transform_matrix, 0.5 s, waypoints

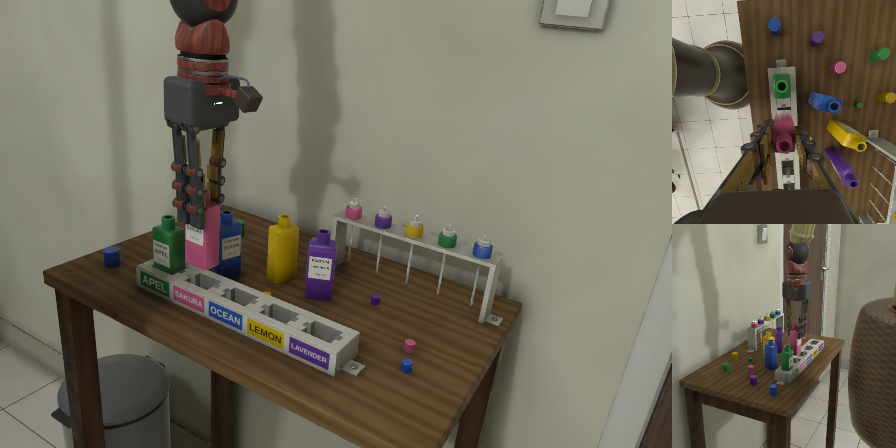R 473 -37 152, -1 1 -100, 97 26 0, 29. Base. Camera 109 -671 433, 65 66 -38, 73 -68 9
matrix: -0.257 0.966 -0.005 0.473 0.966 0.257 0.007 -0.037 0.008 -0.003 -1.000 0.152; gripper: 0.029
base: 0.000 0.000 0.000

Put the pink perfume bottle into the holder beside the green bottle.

matrix: -0.278 0.961 0.002 0.472 0.961 0.278 -0.001 -0.038 -0.002 0.002 -1.000 0.136; gripper: 0.019
